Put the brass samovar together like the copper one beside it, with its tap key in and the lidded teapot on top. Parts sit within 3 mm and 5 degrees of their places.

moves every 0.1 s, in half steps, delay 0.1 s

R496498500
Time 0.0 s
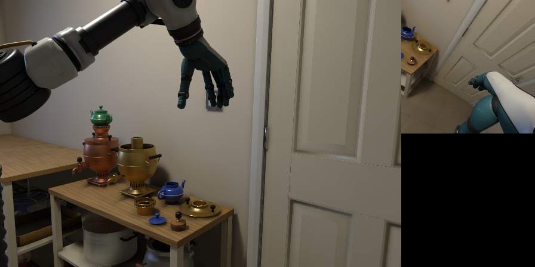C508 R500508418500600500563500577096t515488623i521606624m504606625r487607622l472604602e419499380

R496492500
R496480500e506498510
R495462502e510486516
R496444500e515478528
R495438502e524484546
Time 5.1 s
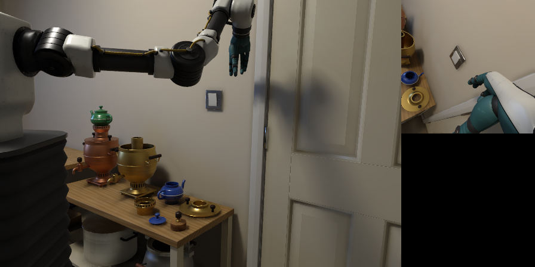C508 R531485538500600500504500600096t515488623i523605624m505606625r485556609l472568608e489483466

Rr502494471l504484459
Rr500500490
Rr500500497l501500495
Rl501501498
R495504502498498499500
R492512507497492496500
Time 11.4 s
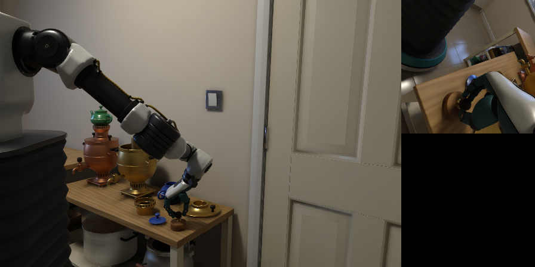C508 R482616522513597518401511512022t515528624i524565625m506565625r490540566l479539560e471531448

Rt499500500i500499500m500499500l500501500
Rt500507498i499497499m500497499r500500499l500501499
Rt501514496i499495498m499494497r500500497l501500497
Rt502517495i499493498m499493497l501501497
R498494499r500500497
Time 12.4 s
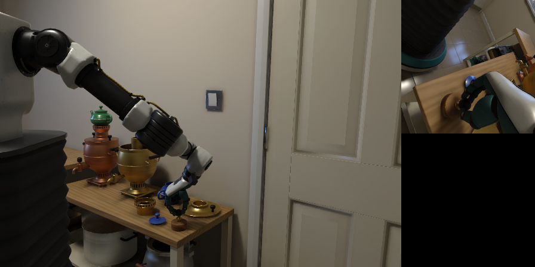C508 R482613522513597518401511512015t516531624i524561625m506562625r490540560l478540555e473528447

R438454552
R422458566499496502500t501515495r500501498l500501498
R414464574
R411466576499496502500
R412468574499498502500r500501499
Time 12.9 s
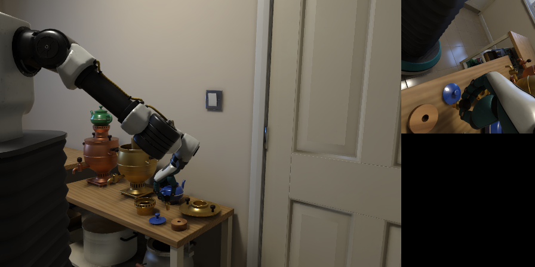C508 R468603534512598518401511510015t516531624i524561625m506561625r490541557l478541552e469533452

R414468574499496502500
R414468574
R412466574499496502500r500502499
R411466572499496502500
R411466572499494502500
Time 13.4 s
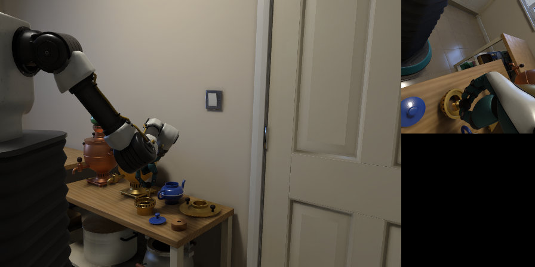C508 R447596552511598517401509507015t516531624i524561625m506561625r490542556l478542551e451547468

R412466570499494502500
R412464570498494504500
R412466570498492504500
R411468572500492504500
R413474571500494504500
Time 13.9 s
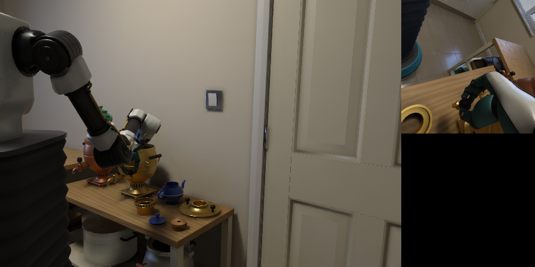C508 R425588570507598516400507502015t516531624i524561625m506561625r490543556l478542551e429550489

R419478569499496502500
R430482559
R446486545500498500500
R467490526
hold
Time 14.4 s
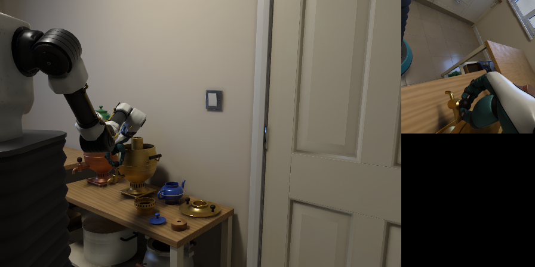C508 R407584586505599515400505498015t516531624i524561625m506561625r490543556l478542551e413543506

hold
hold
hold
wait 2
R496498498
R495498497
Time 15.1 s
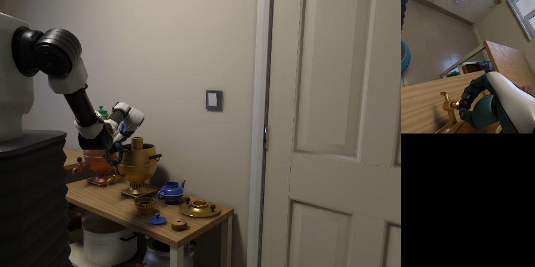C508 R406583587504599516400505498015t516531624i524561625m506561625r490543556l478542551e412542507

R495506497
R496510498
R498510499
R498502499
hold
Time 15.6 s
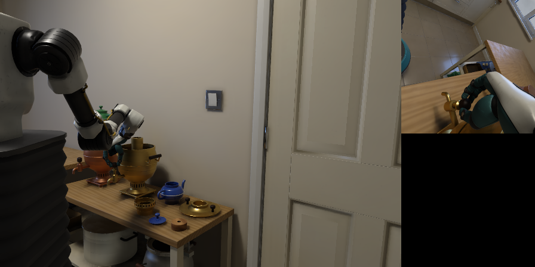C508 R405586587504599516400505498015t516531624i524561625m506561625r490543556l478542551e412542507

hold
hold
hold
R497496496
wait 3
R498506499
R498518499
R497524496
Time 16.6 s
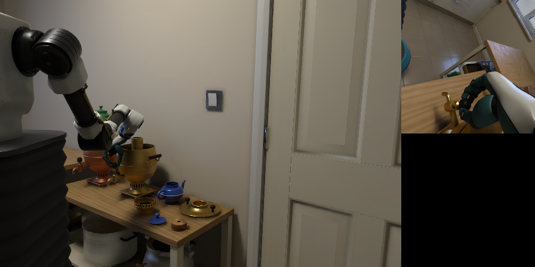C508 R405586587504599516400505498015t516531624i524561625m506561625r490543556l478542551e412542506

R497520496
hold
R499502497
Rt500515496i498491497m500491496
hold
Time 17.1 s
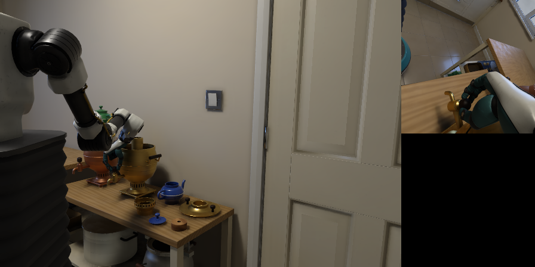C508 R405590587504599516400505498015t516531624i524561625m506561625r490543556l478542551e412542506

hold
R498498499t500508498i499496499m500496498
R498496499t501500500i501500500m500500501
Rt500498500i500502500m500502500
R498494499t500496500i500504500m500504500
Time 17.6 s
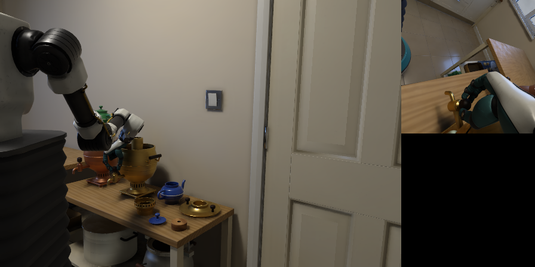C508 R405590587504599516400505498017t515530624i524562625m506562626r490543556l478542551e412542506

Rt500490500i500511500m500512499r500499502l500500501
R498490499t500478500i500523500m500522500r500496504l500499504
R497478496t500471500i500529500m500526500r500499505l500499503
R501466494500504500500t500479500m500521500r500499503l501498505
R522458478499518502500r500501504l501500503
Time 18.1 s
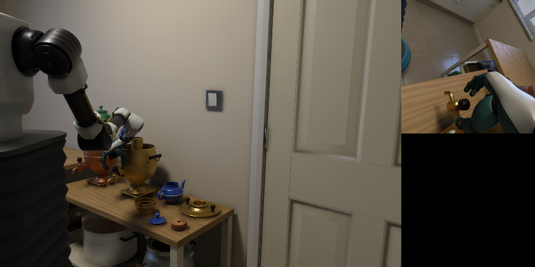C508 R405589587504599516400505498063t515508625i524586626m506585626r490541559l478541554e412542506

R546456461497532501500r500500504l500500502
R567460446496540500500l500500502
R575464443495542502500r500500502
R579474445496542503500
R579480450496542503500r500499501
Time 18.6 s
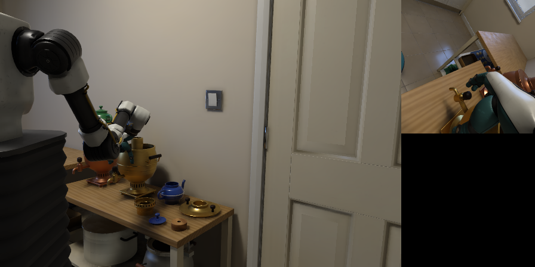C508 R417580578507599512403504522084t515497624i524596625m506596625r490541564l478540558e422549495

R578486456496542503500r500499501l501499501
R575490461496542503500
R575494466496542503500
R574498468498542504500
R574502472499542502500
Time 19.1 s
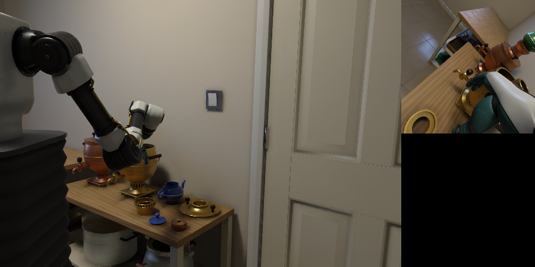C508 R436577567508599507417503555084t515497624i524596625m506596625r490540566l479539560e443549478

R572508476499542502500
R572510480499542502500
R572514482498542504500
R570518486498542504500
R568520489499542502500
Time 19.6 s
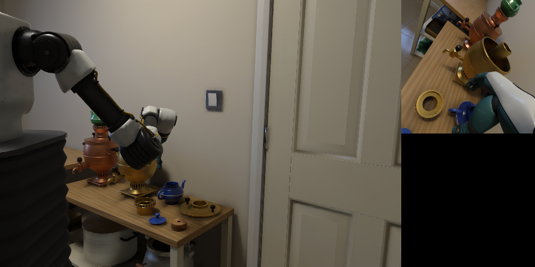C508 R455579562507600503441502581084t515497624i524596625m506596625r490540566l479539560e459542464

R567522491499542502500
R568526494501542503500
R566528497501542503500
R565530499501542503500
R564534501499542502500
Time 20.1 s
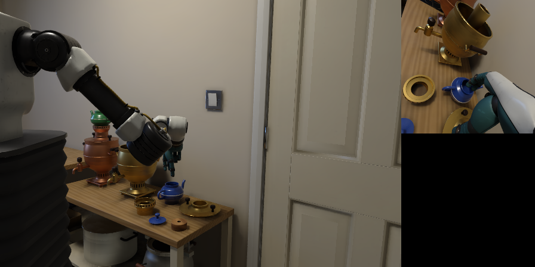C508 R472586560504600500473501596084t515497624i524596625m506596625r490540566l479539560e465538458

R565538503499542502500
R563540509502542501500
R562544511502542501500
R563548513502542501500
R564552514502542501500
